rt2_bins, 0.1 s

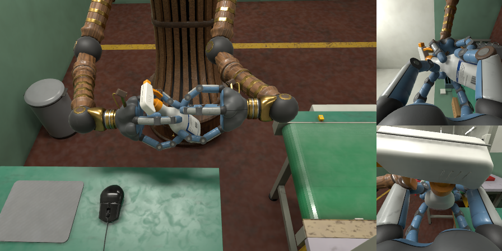R 821 19 174, -3 100 0, 70 2 -71, 75, tips 0 -35 176, 35 1 177, 1 60 178, -58 -2 177. L 821 38 210, 0 -100 -2, -71 1 -70, 56, tips 0 63 179, 11 0 170, -1 -13 170, -67 1 178. Camera 1348 86 801, -62 -4 -78, -3 100 -3

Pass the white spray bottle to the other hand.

0 128 128 128 128 128 128 179 128 128 128 128 128 128 128 128 128 128 128 128 128 128 128 128 128 128 200 128 128 128 128 128 128 128 128 128 128 128 128
